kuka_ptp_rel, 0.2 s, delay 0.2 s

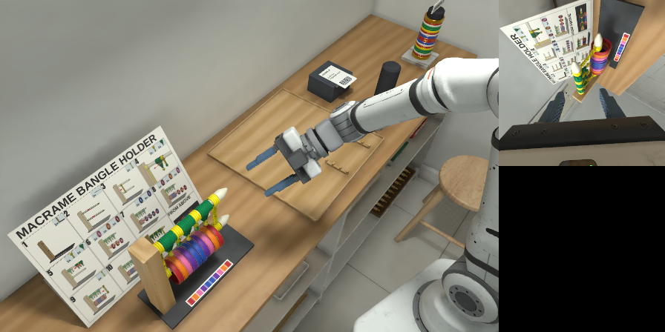R joints -4 9 131 -97 -53 -1, 483 204 297, 25 81 -53, -74 -19 -64, 60. Torso joints 518. Base. Camera 15 547 1015, 54 -36 -76, -56 -83 0

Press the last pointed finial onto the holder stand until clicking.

END
